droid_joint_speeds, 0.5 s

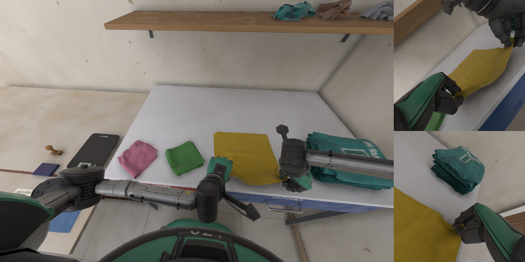R joints 86 68 -113 132 52 -97 162, 325 -287 864, 7 12 -99, 0 -99 -12, 0, tips 17 49 121, 25 53 125, 4 55 126, -12 48 121, -27 50 110. L joints 39 26 -88 126 -14 -85 75, 319 -69 865, 24 -9 -97, -92 30 -26, 0, tips 15 -47 121, 19 -56 125, 4 -54 124, -12 -51 122, -27 -53 110. Torso joints 301. Base. Head 6 46. Camera 109 8 1353, 64 7 -76, 10 -99 -1

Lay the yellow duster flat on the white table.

[-0.02, 0.12, -0.03, 0.04, -0.04, 0.11, -0.15, 1.00, 0.000, 0.000, 0.000, 0.000, 0.000, 0.000, 0.000, 0.000, 0.000, 0.000, 0.000, 0.000, 0.000, 0.000, 0.000, -0.04, -0.02, -0.04, -0.01, -0.07, -0.02, 0.02, 1.00, 0.000, 0.000, 0.000, 0.000, 0.000, 0.000, 0.000, 0.000, 0.000, 0.000, 0.000, 0.000, 0.000, 0.000, 0.000, 0.000, 0.000, 0.000, 0.000, 0.00, 0.00]
